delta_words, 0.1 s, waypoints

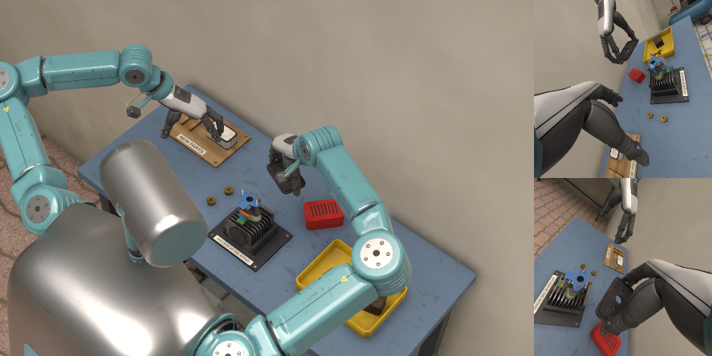R 56 1479 1197, 0 100 0, -45 0 89, 86, tips 15 -2 125, 21 99 126, 4 98 125. L -152 1488 1314, 0 100 0, -100 0 2, 96, tips 15 13 123, 21 -106 124, 4 -106 125. Base. Camera 1680, 1 78 63, 100 -1 0

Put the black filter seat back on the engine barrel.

R left 50 near 20 ccw 15 close 14t499513501i500495502m500491501 L right 1 ccw 1t500500500i500500500m500500500 B500500500
